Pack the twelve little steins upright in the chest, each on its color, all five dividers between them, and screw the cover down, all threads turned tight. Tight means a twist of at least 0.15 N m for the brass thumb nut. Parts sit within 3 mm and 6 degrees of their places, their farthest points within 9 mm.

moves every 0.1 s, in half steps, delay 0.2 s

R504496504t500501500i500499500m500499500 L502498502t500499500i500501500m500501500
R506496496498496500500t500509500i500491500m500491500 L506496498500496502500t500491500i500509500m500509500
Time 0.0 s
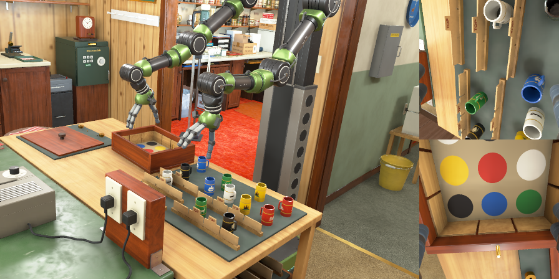C519 R437638672500600500427500431126t500425646i512574647m488574647e484552715 L498628576465588467564548560126t500575645i512426647m488426647e569565643

R509494486494490500500t500512500i500488500m500488500 L510494490498488502500t500488500i500512500m500512500
R515494467486478499500t500511500i500489500m500489500 L523488473496472506500t500489500i500511500m500511500
R524490445478464501500t500510499i500490499m500490499 L538484458494456508500t500489500i500511500m500511500
R535486421470450501500t500511500i500489500m500489500 L559476443491438512500t500489500i500511500m500511500
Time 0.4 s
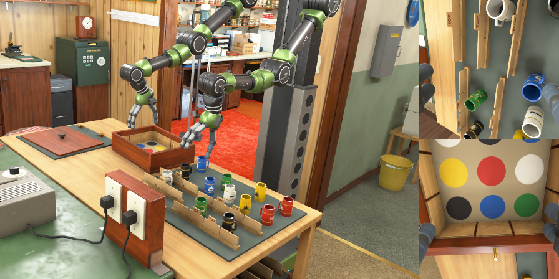C519 R438638669501600497431498427108t500436646i512562647m488562647e485552715 L499627574467587464559549564109t500564646i512438647m488438647e570566643

R546482404464436500500t500511500i500489500m500489500 L577472433491422514500t500489500i500511500m500511500
R557478394462426500500t500512500i500488500m500488500 L589468434491412518500t500489500i500511500m500511500
R565474395464420500500t500511500i500489500m500489500 L597468440495408518500t500489500i500511500m500511500
R572470399466414503500t500511500i500489500m500489500 L600468450497406520500t500489500i500511500m500511500
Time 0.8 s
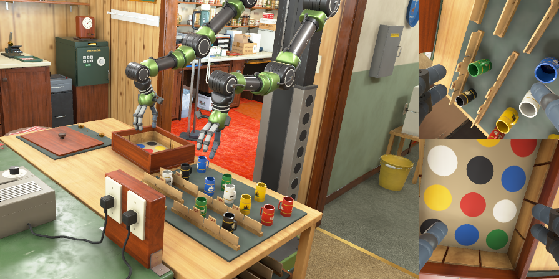C519 R445635652505597477462481410082t500450646i512549647m488549647e491554712 L511622562480583447522556580083t500551646i512451647m488451647e576569642

R578468405466412503500t500511500i500488500m500488500 L602470460499406520500t500489500i500511500m500511500
R586466414468408505500t500512500i500488500m500488500 L601472472503406520500t500489500i500512500m500512500
R589466424472406505500t500512500i500488500m500488500 L601472484505408522500t500488500i500512500m500512500
R591466432476404507500t500512500i500488500m500488500 L596474494507408524500t500488500i500512500m500512500
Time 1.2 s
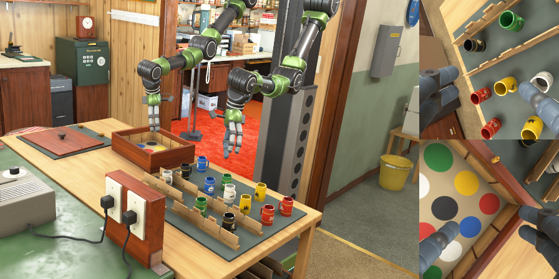C519 R459630633520591464513461409055t500463646i512535647m488535647e498556707 L530617553503581442467556576056t500537646i512464647m488464647e584572642

R589464440478404509500t500513500i500487500m500487500 L594476504509408526500t500495499i500504499m500504499
R588466450481404513500t500513500i500487500m500487500 L588476512513410527500t500486496i500511497m500511497
R586466458483404515500t500505499i500496499m500496499 L581476522517410529500t500496499i500503499m500503499
R584468464487404517500t500514495i500489497m500489497 L573474527519412531500t500488497i500509498m500509498
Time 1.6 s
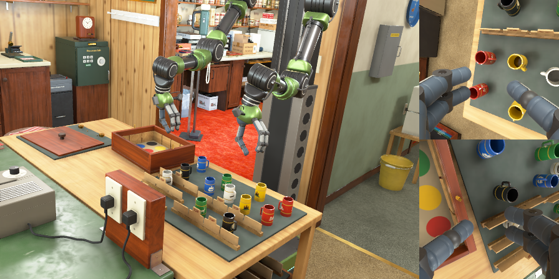C519 R475624621536588469563453439025t500479646i512521647m488521647e506557704 L547613552520587454423543547034t500526645i512474646m488474646e591576644

R577468469489404522500t500505499i500496499m500496499 L565474533519412533500t500503502i500500502m500500502
R571468475491404524500t500511496i500491497m500491497 L556472539520414535500t500496499i500503500m500503500
R565468479493406528500t500496502i500502501m500502501 L548472542524416537500t500506502i500497501m500497501
R561466479495406530500t500503499i500497499m500497499 L538468542524424537500t500504501
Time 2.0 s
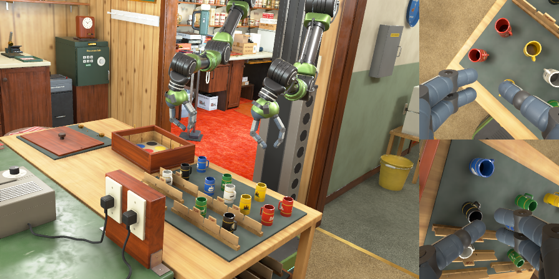C519 R489618614538591486591460490007t500488643i512513645m488513645e515559702 L559609558520595477402521502024t500520644i512479646m488479646e598579646

R557466478497408534500t500494503i500503502m500503502 L528470539522434535500
R547466478497414534500 L517474531517448527500
R539466480497424534500 L509480522513464519500
R527472485499442528500 L503486514508480510500
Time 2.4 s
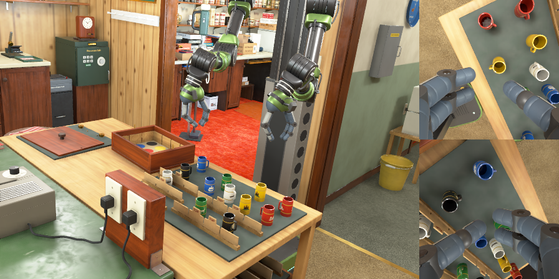C519 R499613610522597502588479544011t500486645i512514646m488514646e523561701 L565604565505600496408503462029t500524645i512477646m488477646e603581650

R518480491499460520500
R510488496499478512500i500501500m500501500
hold
L500498504500500500500
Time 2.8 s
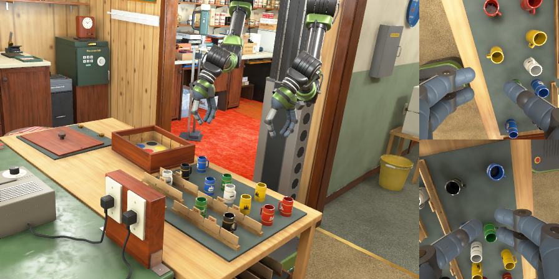C519 R503609607507600506573491567013t500484646i512514646m488514646e527561701 L565603566500600500411500454030t500524645i512477646m488477646e604582650

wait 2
L502498502
hold
R500496506 L502498504
R500496508
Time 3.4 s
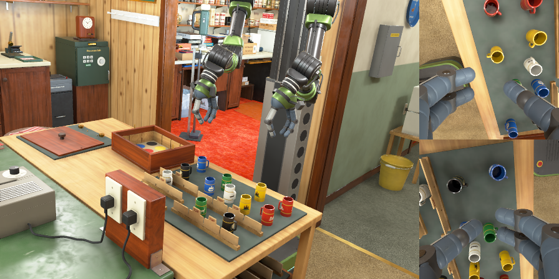C519 R503609607506600506573491568014t500484646i512515646m488515646e528562701 L565603566500600500411500454030t500524645i512477646m488477646e604582650

L502496506
hold
hold
hold
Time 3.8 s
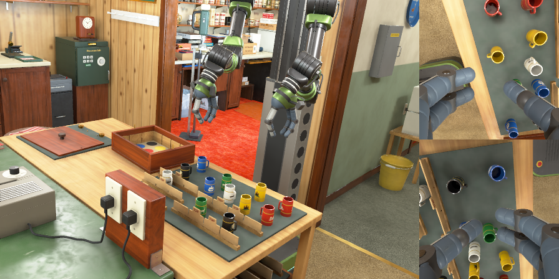C519 R503609608506600506573491568014t500484646i512515646m488515646e528562702 L565602566500600500411500454030t500524645i512477646m488477646e604582650

hold
B505506501
B513515502
B522526503
B529534504
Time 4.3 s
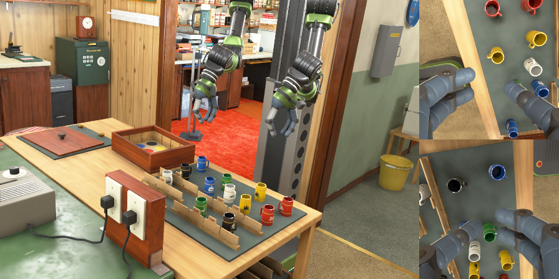C519 R503608605506600505572492568014t500484646i512515646m488515646e528562697 L566601564500600500411500454030t500524645i512477646m488477646e605582647

B535541505
B539545505
B540547505
L502496506 B538545505
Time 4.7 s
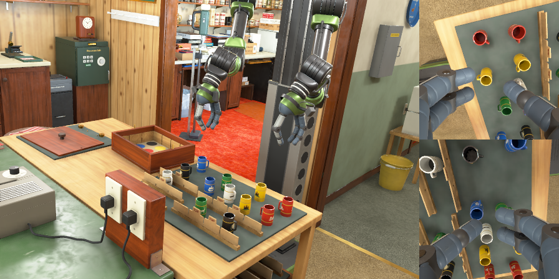C519 R506609580506600506572491569014t500484646i512515646m488515646e530562674 L570603539500600500412500453030t500524645i512477646m488477646e607581624

B534540505
B528532504
B520523503
B511514502
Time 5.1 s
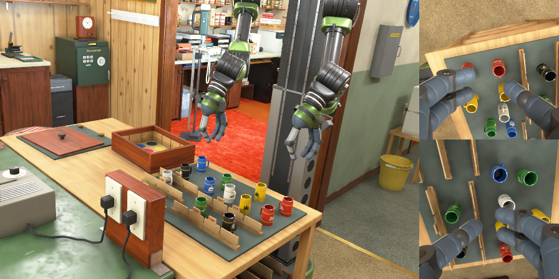C519 R510609555506600507571491570014t500484646i512515646m488515646e532563650 L574603515500600501413500451030t500524645i512477646m488477646e610582601

hold
hold
hold
hold
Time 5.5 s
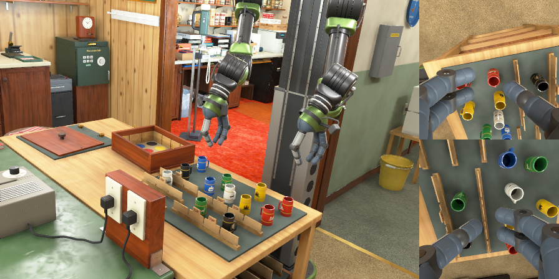C519 R511608551506600506570491571014t500484646i512515646m488515646e533563646 L575602512500600500413500451030t500524645i512477646m488477646e611582597

hold
hold
hold
hold
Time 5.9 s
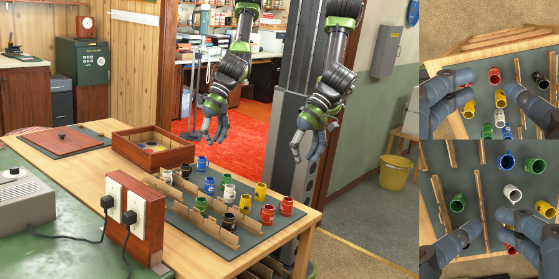C519 R511609551506600506570491571014t500484646i512515646m488515646e533562645 L575603511500600500413500451030t500524645i512477646m488477646e611581597

hold
R500496508
R500502504 L500502504
R500516500e498512494 L500516500e498516496
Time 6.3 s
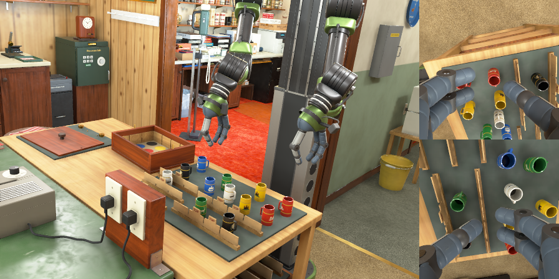C519 R511608551506600506570491571014t500484646i512515646m488515646e533562645 L575602512500600500413500451030t500524645i512477646m488477646e611582597

R500534500e498532496 L500534500e498534496
R500550502e498546498 L500550502e498548498
R500560504e500550498 L500560502e500552502
R500556504e500548498 L500556504e500550500
